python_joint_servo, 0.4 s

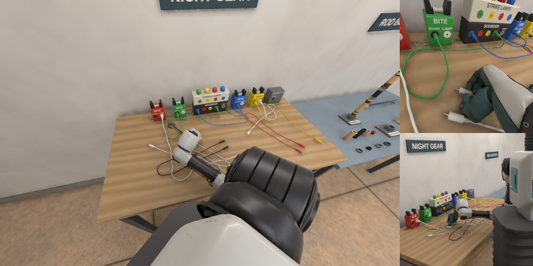R joints -8 19 111 -18 -79 96, 401 -405 -4, 39 6 -92, 15 -99 0, 0, tips 18 35 106, 18 57 108, 7 43 68, -10 40 60, -21 40 54. Torso joints 378. Base. Head -51 49. Camera 48 -65 627, 40 -51 -76, -78 -62 1
arm.servo_j([-0.137, 0.331, 1.934, -0.313, -1.383, 1.679])
arm.gripper.move(0.000)
arm.move_thumb(0.018, 0.035, 0.106)
arm.move_index(0.018, 0.057, 0.108)
arm.move_middle(0.007, 0.043, 0.068)
arm.move_ring(-0.010, 0.040, 0.060)
arm.move_little(-0.021, 0.040, 0.054)
torso.move(0.378)
base.move(0.000, 0.000, 0.000)
head.move(-0.898, 0.849)

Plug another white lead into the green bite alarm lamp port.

arm.servo_j([-0.099, 0.345, 1.962, -0.302, -1.463, 1.681])
arm.move_thumb(0.018, 0.039, 0.104)
arm.move_index(0.019, 0.052, 0.106)
arm.move_middle(0.007, 0.044, 0.064)
arm.move_ring(-0.010, 0.041, 0.057)
arm.move_little(-0.021, 0.040, 0.052)
